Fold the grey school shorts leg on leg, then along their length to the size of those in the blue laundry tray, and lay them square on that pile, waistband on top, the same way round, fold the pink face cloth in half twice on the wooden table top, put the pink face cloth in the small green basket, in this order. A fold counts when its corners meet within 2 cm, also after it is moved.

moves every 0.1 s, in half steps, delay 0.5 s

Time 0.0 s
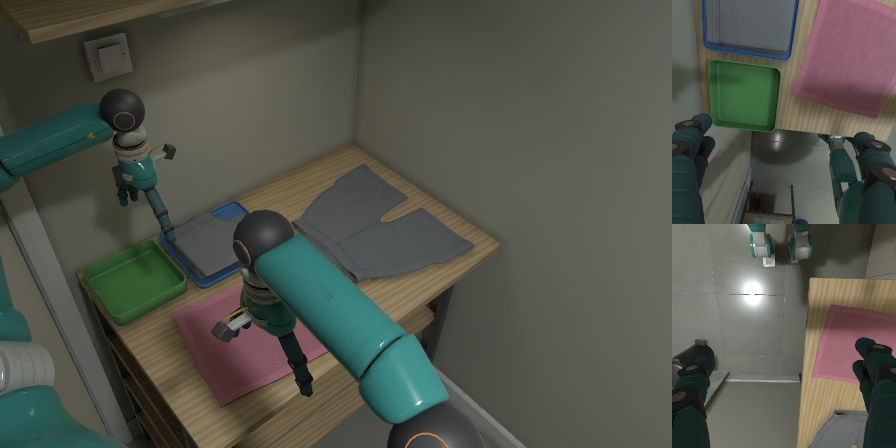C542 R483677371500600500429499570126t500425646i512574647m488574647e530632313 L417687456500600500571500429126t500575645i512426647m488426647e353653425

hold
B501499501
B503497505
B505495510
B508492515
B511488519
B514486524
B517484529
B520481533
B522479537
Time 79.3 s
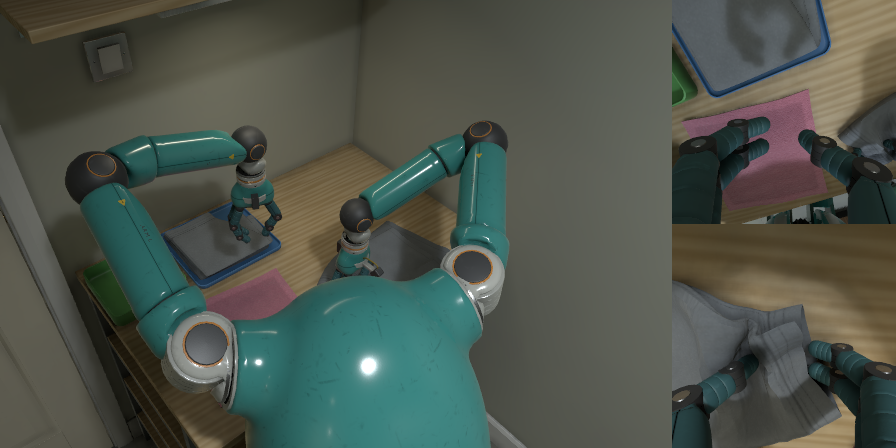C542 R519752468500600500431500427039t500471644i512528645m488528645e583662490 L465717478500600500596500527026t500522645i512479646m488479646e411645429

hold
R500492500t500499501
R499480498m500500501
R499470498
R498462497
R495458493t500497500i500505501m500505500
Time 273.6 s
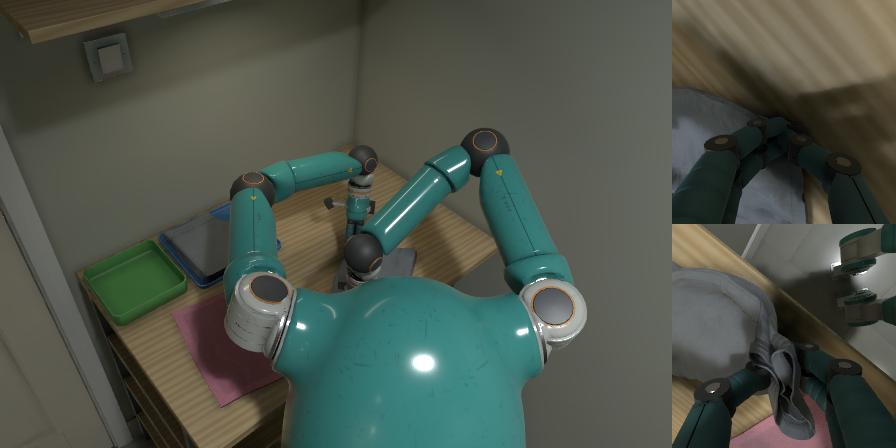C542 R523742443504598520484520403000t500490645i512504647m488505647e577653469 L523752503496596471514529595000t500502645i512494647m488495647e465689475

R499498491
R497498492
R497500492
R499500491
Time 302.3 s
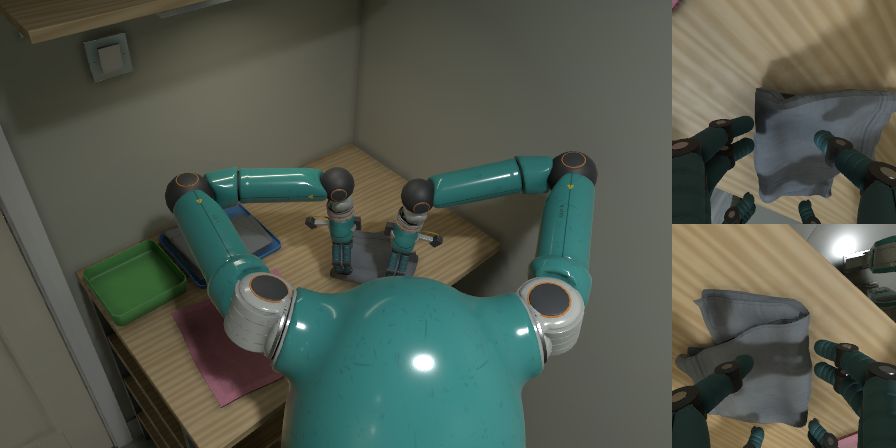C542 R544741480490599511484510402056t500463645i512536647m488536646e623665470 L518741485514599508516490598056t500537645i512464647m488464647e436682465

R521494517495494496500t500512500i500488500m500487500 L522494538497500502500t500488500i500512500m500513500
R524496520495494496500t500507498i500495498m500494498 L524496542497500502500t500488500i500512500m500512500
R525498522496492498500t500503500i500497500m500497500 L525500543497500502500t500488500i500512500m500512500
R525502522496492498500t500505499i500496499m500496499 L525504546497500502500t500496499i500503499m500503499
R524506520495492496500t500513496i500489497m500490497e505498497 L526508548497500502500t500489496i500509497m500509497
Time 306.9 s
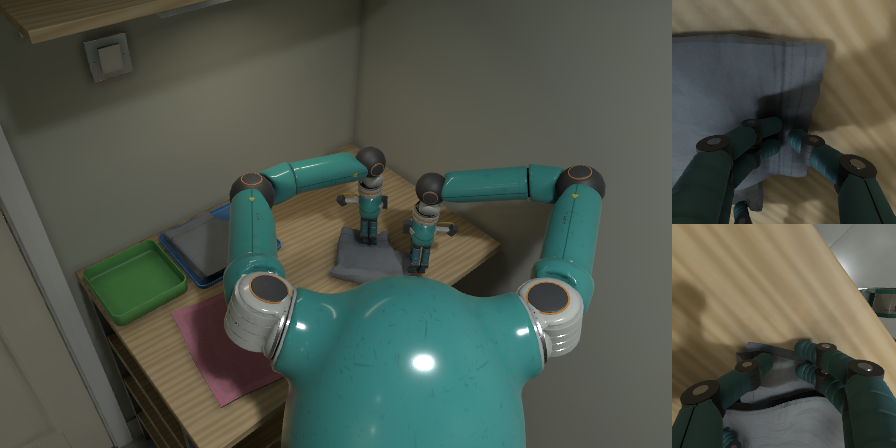C542 R559752493497600500501500400019t500481645i512518647m488518646e629672469 L535751514509600499516499599006t500512646i512489647m488489647e465689475

Rt500498500 L502504513i500501500
L501504512
L501504512m500501500
L502504510i500502499
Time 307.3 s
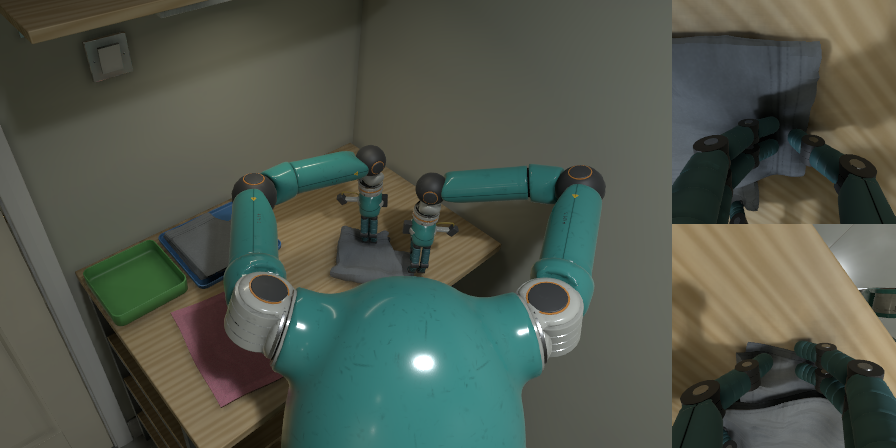C542 R559752493497600500501500400020t500481646i512518647m488518646e629672469 L535751516509600499516500599008t500512645i512487647m488488647e467689476

L501504509t500497499i500505498m500502499
L500504507t500494497i500507497m500505498
Rt500499501 Lt500493497
L499504503
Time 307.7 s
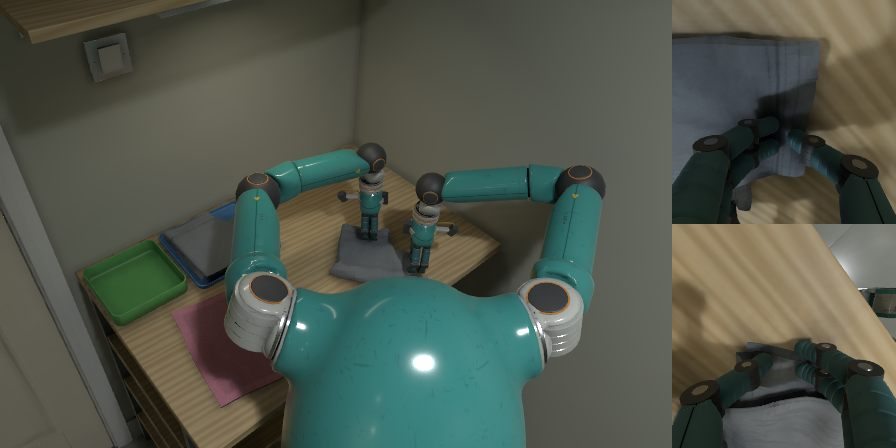C542 R559752492497600500501500400020t500481645i512518647m488518647e629672469 L535751518509600499516500599007t500512645i512487647m488488646e469689476

Rm500502500
Lt500499500i500502500
Li500501500
R500504500 Lt500501501m500500501
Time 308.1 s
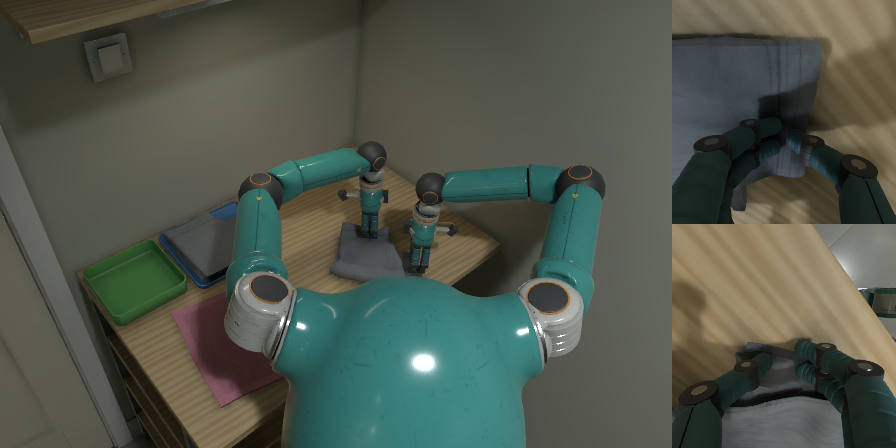C542 R559752492496600500501500400020t500481645i512518647m488518647e629672469 L535751520509600499516500599001t500509643i512491645m488491645e470689476

L499502503t500501501i500500501m500499501
L501504504t500502501
L503504508t500502501i500499501
L502504510m500499501
Rm500501501 L501504512t500502501m500498501
L501504512
L502504510t500502501
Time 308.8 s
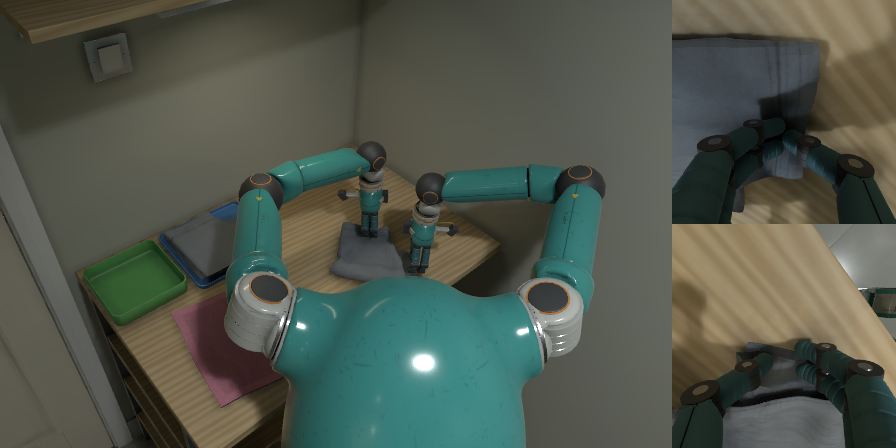C542 R559752493497600500501500400020t500481646i512518647m488518646e629672469 L535751520509600499516499599000t500507644i512492645m488492645e470690476

L502504510i500499501
L501504509
L500504507
L501504504
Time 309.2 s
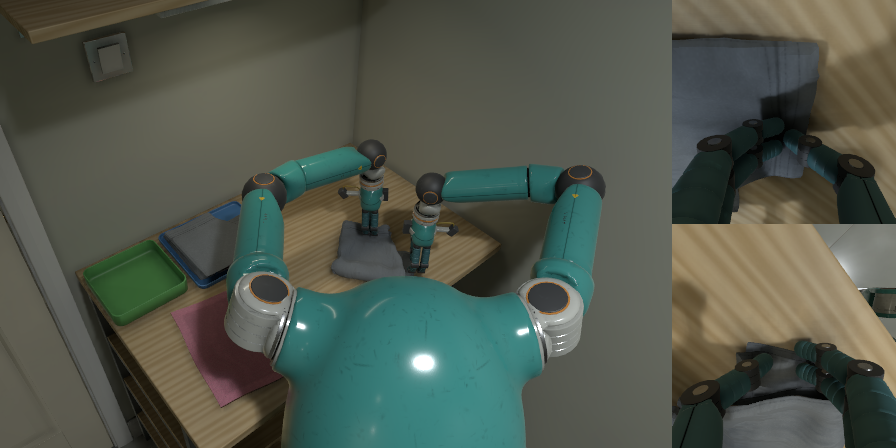C542 R559752493497600500501500400020t500481646i512518647m488518647e629672469 L536751522509600499516500599000t500509644i512492646m488491646e472690476

hold
Rt500498500m500501500
hold
R500502500 L501504502
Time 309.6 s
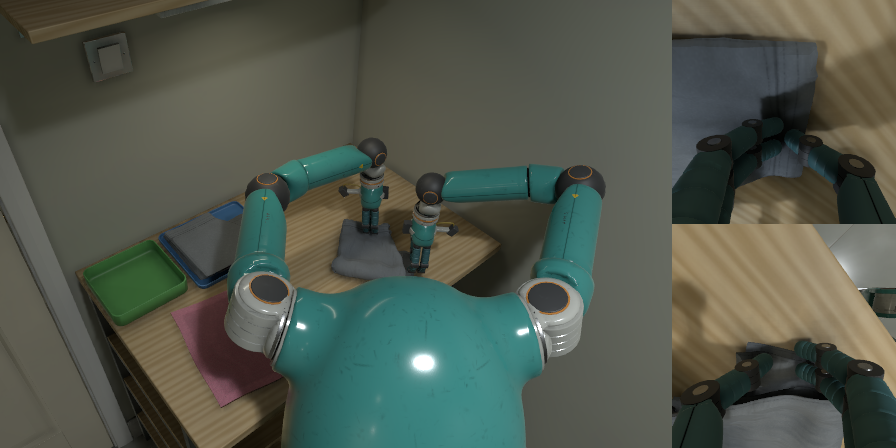C542 R559752493497600500501500400020t500481646i512518647m488518647e629672469 L536751524509600499516500599002t500510645i512491646m488491646e473690476

R500498500500500500500 L501494502t500502500i500499500m500499500
R499492503 L501484502t500504500i500497500m500497500
R499484503503502501500t500499501 L500474500502500499500t500505500i500496500m500496500
R501482502t500501500m500500501 L501470497i500496500
R502488499501502502500m500499500 L499478496t500502501
Rm500499500
hold
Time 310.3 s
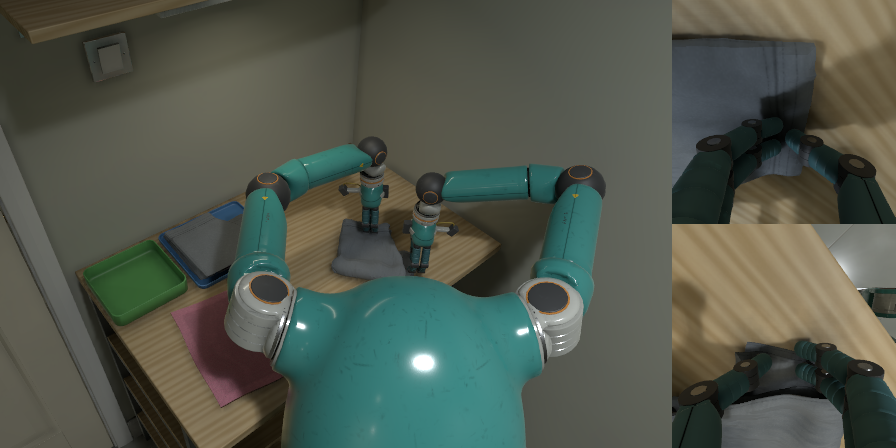C542 R559751493496600500501500400021t500480645i512518647m488518647e629672468 L536750524509600499516500599004t500511645i512490646m488490646e473689476

hold
R498490501502502499500t500494500i500507500m500507500 L496488491503500501500t500507500i500493500m500493500
R497480499503504501500t500485500i500516500m500515500 L492478481t500515500i500485500m500484500
R494476495503504501500m500515500 L486476473t500519499i500481500m500480500
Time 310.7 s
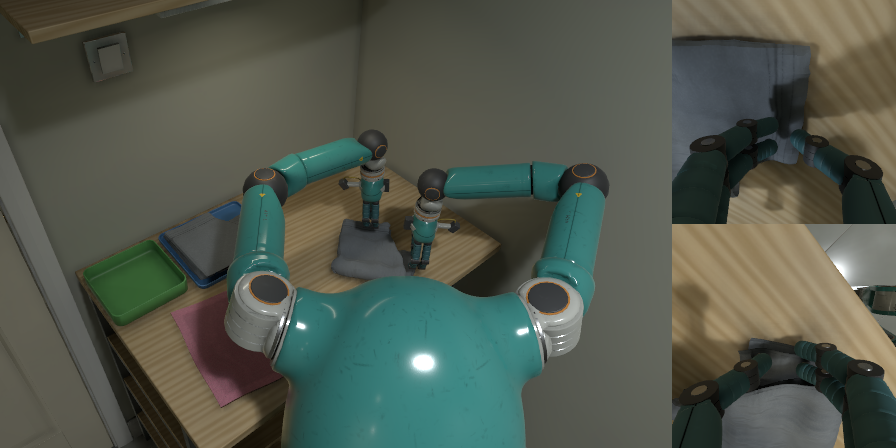C542 R560749493496600502500502400021t500480646i512518647m488518647e630671468 L536745523509600500516499599012t500515645i512486646m488487646e472686476

R492478491503504501500t500490500 L482480464502500499500m500485500
R488480489501504502500 L479484456t500508500
R485482486501504502500 L477488453502500499500
R482484481503504501500 L476488448502500499500
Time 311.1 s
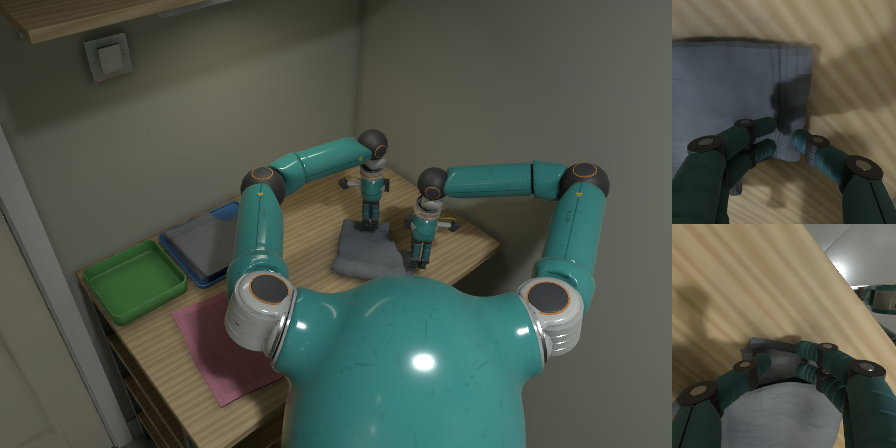C542 R559746493496600503498503400032t500475646i512524647m488524647e630669467 L535743521509600501516497599023t500521646i512481646m488481646e469685476

R481486479503504501500 L475490447503500501500
R480490478503504501500 L476492448
R480494478503504501500 L477494450502500499500
R482498478504504502500 L479496452
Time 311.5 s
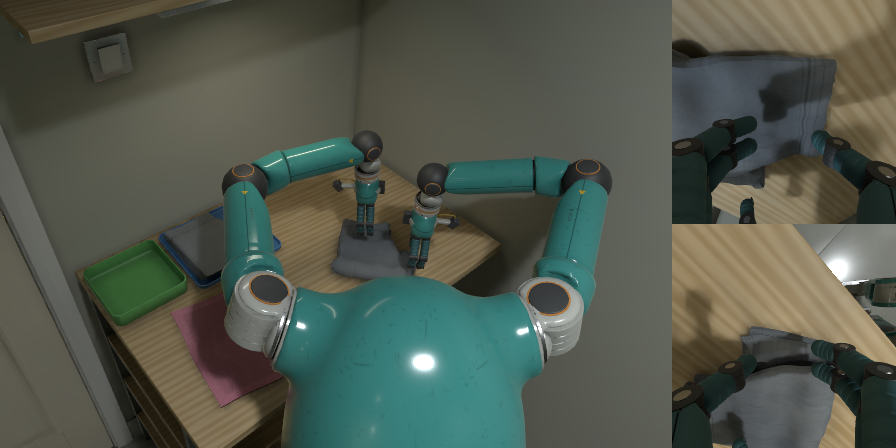C542 R557742490495600505495504400051t500465646i512533647m488534647e630667467 L531739512509600503516496599052t500535645i512466646m488466646e459683474

R482500478502504503500 L481498455502500499500
R482504478501504502500e486494505 L483504458
R485510481503504501500e485496506 L484510463
R489514484503504501500e489502505 L484516467501500502500
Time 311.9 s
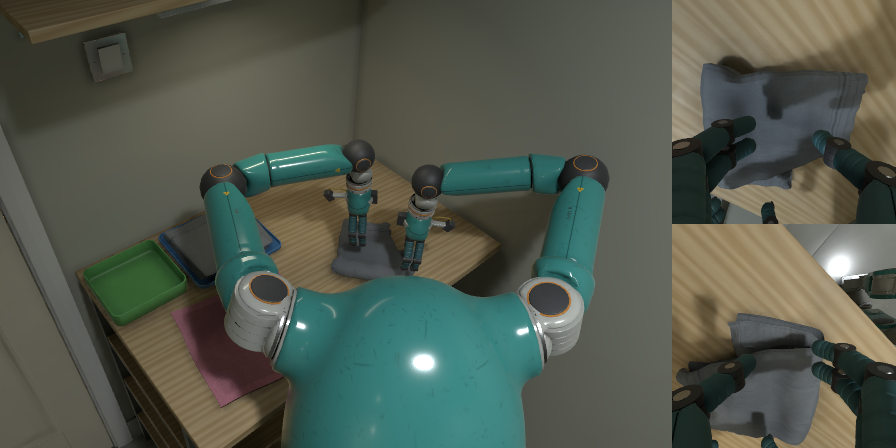C542 R552740486495600507492507401051t500465646i512534647m488534647e627665468 L525737501509599505516493598052t500536646i512466646m488466646e449681471

R491516487501504502500 L487522470503500501500
R490514490501504502500 L489522474
R492516491 L491524477
R494516495503502501500 L494522480502500499500
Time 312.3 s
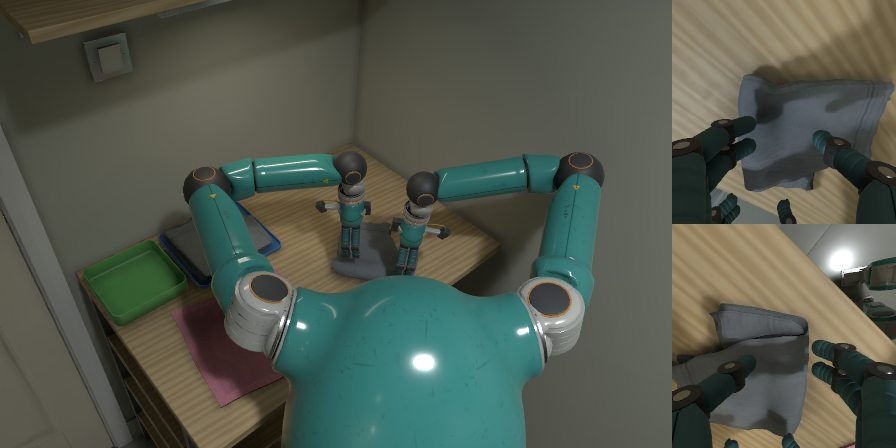C542 R549740481494599510489509401051t500465646i512534647m488534647e625664469 L521738491510599507516492598052t500536646i512466646m488466646e442681468

R495514493 L494518485
R497508495500502500500 L496510491
hold
hold
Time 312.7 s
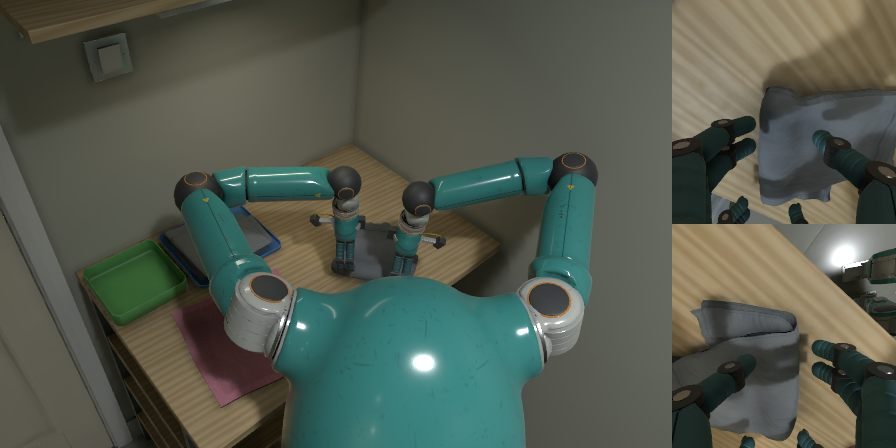C542 R547743479493599511486510401051t500465646i512534647m488534647e623666470 L519742486510599508516490598052t500536646i512466646m488466646e439683467

Rt500501500m500499500 L502502499t500497500i500503500m500503500
R501506502t500506499i500496499m500495499 L502506499t500493499i500504500m500504500
R501512502t500503500i500497500m500497500 L500512500t500497500i500503500m500503500
R501516502t500507499i500494499m500494499 L500516500t500492498i500506499m500506499
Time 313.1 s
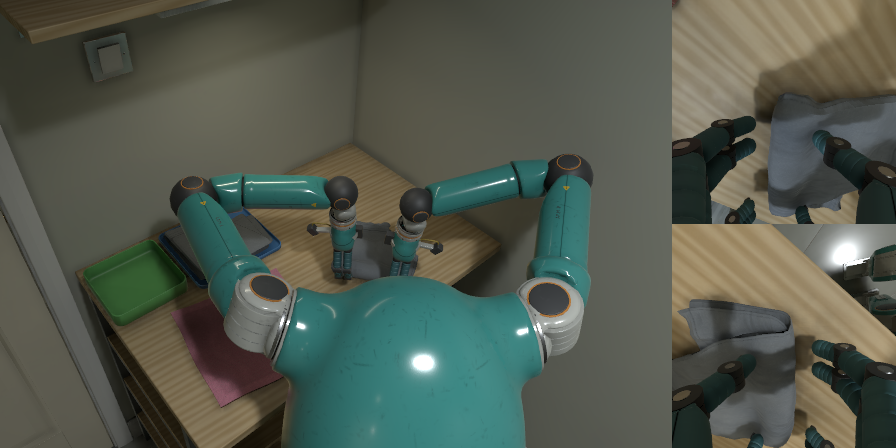C542 R546746478493599512484510402051t500465646i512534647m488534647e622667471 L518745483510599509516489598052t500536646i512466646m488466646e437685466

R501518502t500499500i500500501m500500501 L500518500t500501500i500500501m500501500
R501516502m500501500 L500516500i500499500m500499500
R500514500 L500514500
R500510500 L500512500i500499500
R500506500 L500508500
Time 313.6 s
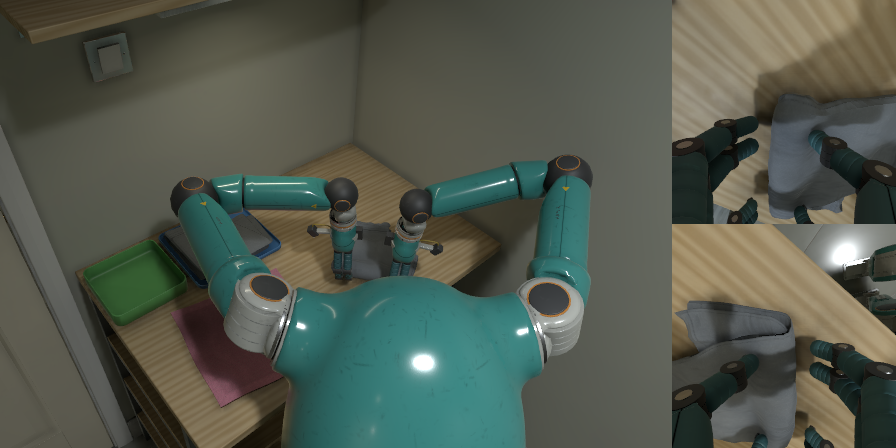C542 R546747478493599511484510402045t500469645i512531646m488531647e622669471 L518747483510599509516489598045t500531645i512469646m488469646e438686466

R500504500 L500504500
R500504500
L500502500
Rt500500501 L501502502
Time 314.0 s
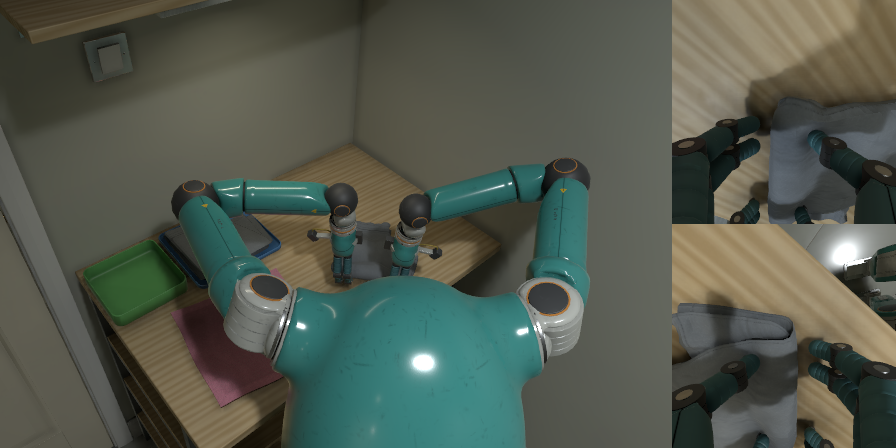C542 R546751478493599511484510402046t500468645i512531647m488531647e622671471 L518750483510599509516490598045t500531645i512469646m488469646e438688466

R500502500 Lt500501501
Ri500500499 L500502500
Rt500499500
L498504501
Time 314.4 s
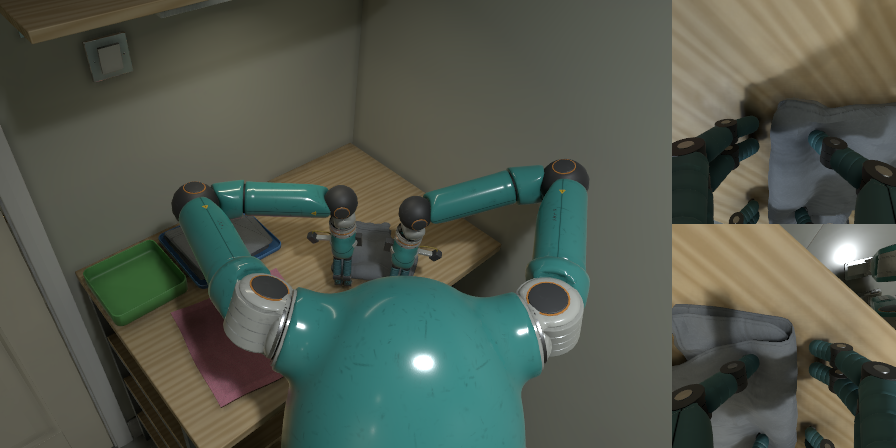C542 R546752478493599512484510402046t500468645i512531647m488531647e622671471 L518751483510599509516489598045t500532645i512469647m488469646e438689466

Lt500501500
hold
R499502503
hold
Rt500504500i500497500m500496500 Lt500496500i500504500m500503500
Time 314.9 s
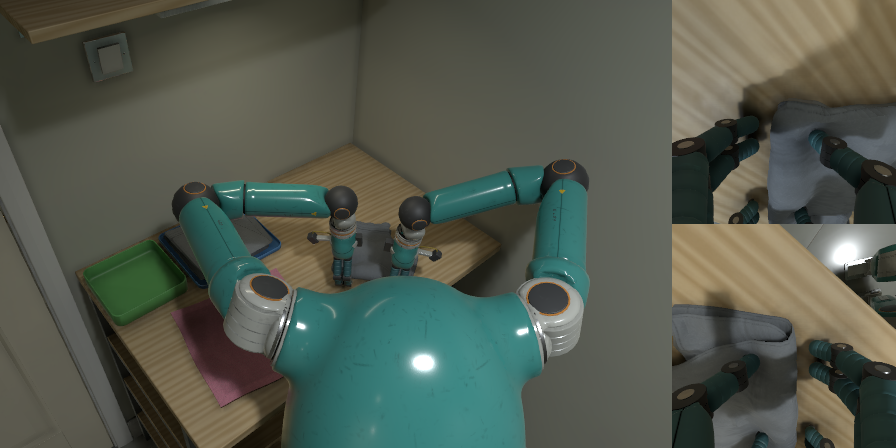C542 R546752478493599512484510402046t500468646i512531646m488531647e622671471 L518752483510599509516489598046t500532646i512469647m488469646e438689466

R499502503t500505500i500496500m500495500 L501502504t500495500i500505500m500504500
R502502506t500505500m500495500 L502502506t500495500i500505500m500504500
R502502506t500505500i500496500m500495500 L502500506t500494500i500505500m500504500
R502500506t500505500i500496500m500495500 L500500507t500494500i500505500m500504500
R502502506t500505500i500496500m500495500 L500502507t500494500i500505500m500504501
R502502506t500505500i500496500m500495500 L502502506t500494500i500505500m500504501
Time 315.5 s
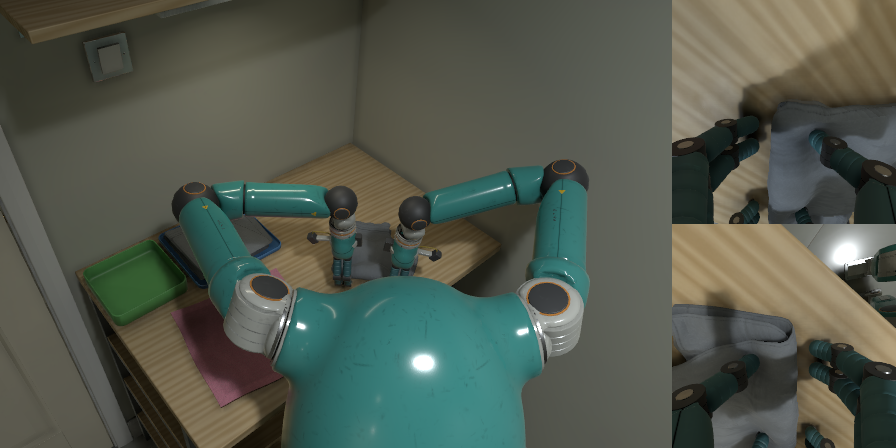C542 R546752478493599512484510402043t500470645i512530646m488530647e621671472 L518752483510599509516489598043t500531646i512470647m488470646e438689466

R502502506t500505500i500496501m500495500 L502502506t500494500i500505500m500504500
R500502507t500505500i500496501m500495500 L502502506t500494500i500505500m500506500
R500502507t500505500i500496500m500495500 L500502507t500494500i500505500m500506500
R502502506t500505500i500494500m500495500 L500502507t500494500i500505500m500506500
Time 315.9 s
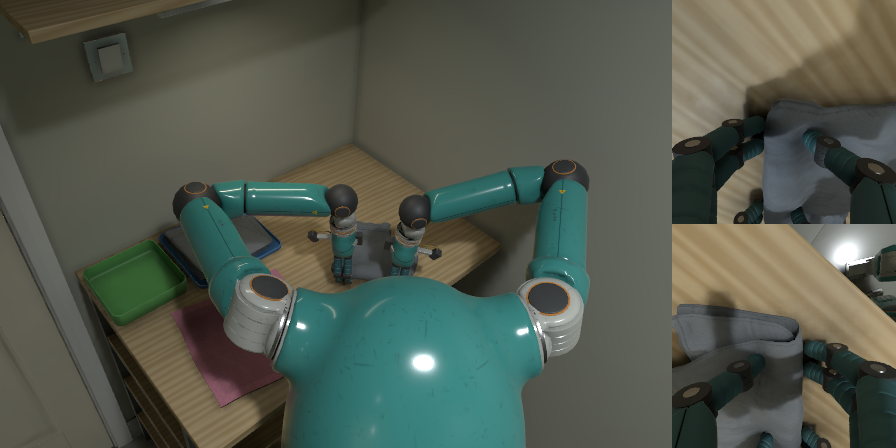C542 R547752480493599512484511402032t500475645i512525646m488524647e622671471 L518751485510599509516489598032t500524646i512476647m488475646e438689466

R502502506t500505500i500494500m500494500 L502502506t500494500i500506500m500506500
R502502506t500505500i500494500m500493500 L501502504t500493499i500506499m500507499
R502502506t500505500i500494500m500493499 L501502504t500493499i500507499m500507499
Rt500506500i500493500m500492499 Lt500498499i500507499m500507499
